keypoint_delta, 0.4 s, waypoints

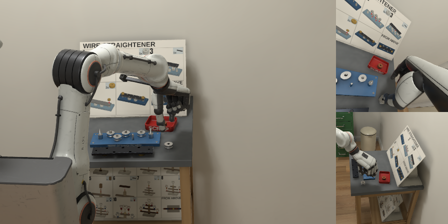R -42 907 1748, 0 100 1, 42 -1 91, 33, tips 21 29 176, 22 104 178, 9 62 105, -14 57 94, -31 56 84. Camera 994, -2 45 90, 100 4 0

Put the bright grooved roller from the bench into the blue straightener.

R506520470507500492489500508t500500500i500500500m500500500r500500499l500500500
